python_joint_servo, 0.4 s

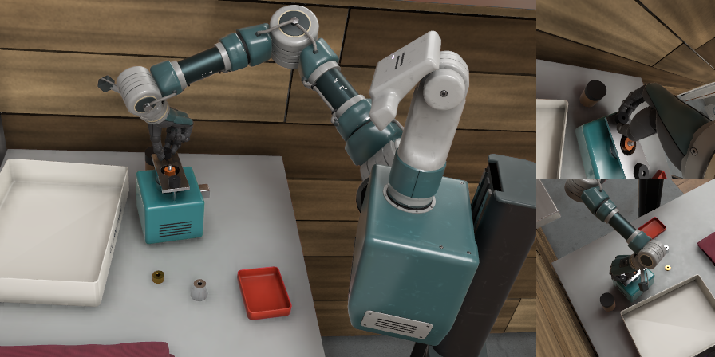R joints 122 39 -132 88 -84 102 -35, 542 -307 169, -1 1 -100, -32 -95 -1, 18, tips 13 27 125, 23 60 125, 6 59 124, -10 43 56, -22 42 51. Torso joints 623. Base. Camera 183 780 953, 9 -80 -59, -98 -19 11
arm.servo_j([2.131, 0.680, -2.312, 1.533, -1.465, 1.788, -0.612])
arm.gripper.move(0.018)
arm.move_thumb(0.013, 0.027, 0.125)
arm.move_index(0.023, 0.060, 0.125)
arm.move_middle(0.006, 0.059, 0.124)
arm.move_ring(-0.010, 0.043, 0.056)
arm.move_little(-0.022, 0.042, 0.051)
torso.move(0.623)
base.move(0.000, 0.000, 0.000)

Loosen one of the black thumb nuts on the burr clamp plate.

arm.servo_j([2.149, 0.971, -2.183, 1.879, -1.913, 1.531, -1.275])
arm.gripper.move(0.003)
arm.move_thumb(0.015, 0.046, 0.119)
arm.move_index(0.022, 0.055, 0.123)
arm.move_middle(0.006, 0.053, 0.122)
arm.move_ring(-0.010, 0.044, 0.055)
arm.move_little(-0.021, 0.041, 0.052)
base.move(0.000, 0.000, -0.001)
